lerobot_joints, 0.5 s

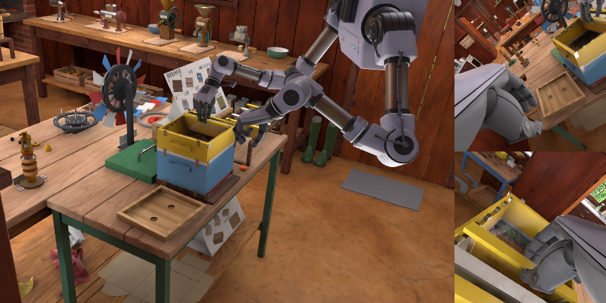R joints 22 3 83 40 -83 -59, 556 -176 270, 4 9 -99, 48 87 10, 12, tips 15 33 124, 22 60 125, 5 60 125, -12 42 55, -28 39 51. L joints -7 37 133 43 -74 -2, 430 300 408, 8 -5 -100, -87 48 -10, 23, tips 15 -28 125, 22 -66 125, 5 -65 125, -11 -40 66, -27 -38 60. Torso joints 788. Base. Camera 587 1450 962, -7 -89 -46, -100 4 8
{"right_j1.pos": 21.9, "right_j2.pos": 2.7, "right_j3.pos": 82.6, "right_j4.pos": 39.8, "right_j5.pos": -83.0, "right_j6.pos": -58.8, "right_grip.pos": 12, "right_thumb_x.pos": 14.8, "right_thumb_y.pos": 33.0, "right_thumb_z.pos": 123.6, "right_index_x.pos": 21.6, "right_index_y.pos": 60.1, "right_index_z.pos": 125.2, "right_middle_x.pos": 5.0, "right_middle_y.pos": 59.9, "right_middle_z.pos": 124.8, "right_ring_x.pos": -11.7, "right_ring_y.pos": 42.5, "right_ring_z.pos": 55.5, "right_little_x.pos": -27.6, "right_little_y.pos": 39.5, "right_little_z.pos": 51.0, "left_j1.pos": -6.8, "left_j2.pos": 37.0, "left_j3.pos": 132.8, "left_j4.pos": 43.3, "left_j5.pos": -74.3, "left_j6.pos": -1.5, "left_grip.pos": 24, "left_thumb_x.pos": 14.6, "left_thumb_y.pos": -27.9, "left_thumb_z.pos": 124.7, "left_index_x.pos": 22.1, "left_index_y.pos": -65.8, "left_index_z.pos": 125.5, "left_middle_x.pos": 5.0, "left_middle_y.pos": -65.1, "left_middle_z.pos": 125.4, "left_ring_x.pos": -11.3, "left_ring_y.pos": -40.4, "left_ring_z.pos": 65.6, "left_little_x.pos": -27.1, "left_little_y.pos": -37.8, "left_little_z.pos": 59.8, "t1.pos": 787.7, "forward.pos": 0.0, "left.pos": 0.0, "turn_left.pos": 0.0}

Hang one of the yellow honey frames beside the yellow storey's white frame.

{"right_j1.pos": 21.7, "right_j2.pos": 2.6, "right_j3.pos": 80.3, "right_j4.pos": 39.9, "right_j5.pos": -81.0, "right_j6.pos": -60.5, "right_grip.pos": 13, "right_thumb_x.pos": 14.8, "right_thumb_y.pos": 32.1, "right_thumb_z.pos": 123.6, "right_index_x.pos": 21.6, "right_index_y.pos": 61.2, "right_index_z.pos": 125.2, "right_middle_x.pos": 5.0, "right_middle_y.pos": 61.1, "right_middle_z.pos": 124.9, "right_ring_x.pos": -11.6, "right_ring_y.pos": 42.5, "right_ring_z.pos": 55.4, "right_little_x.pos": -27.4, "right_little_y.pos": 39.5, "right_little_z.pos": 51.0, "left_j1.pos": -6.8, "left_j2.pos": 37.0, "left_j3.pos": 132.8, "left_j4.pos": 43.3, "left_j5.pos": -74.3, "left_j6.pos": -1.5, "left_grip.pos": 23, "left_thumb_x.pos": 14.7, "left_thumb_y.pos": -27.9, "left_thumb_z.pos": 124.8, "left_index_x.pos": 22.6, "left_index_y.pos": -66.3, "left_index_z.pos": 125.6, "left_middle_x.pos": 5.0, "left_middle_y.pos": -65.0, "left_middle_z.pos": 125.4, "left_ring_x.pos": -11.4, "left_ring_y.pos": -40.4, "left_ring_z.pos": 65.7, "left_little_x.pos": -27.1, "left_little_y.pos": -37.8, "left_little_z.pos": 59.9, "t1.pos": 787.7, "forward.pos": 0.0, "left.pos": 0.0, "turn_left.pos": 0.0}
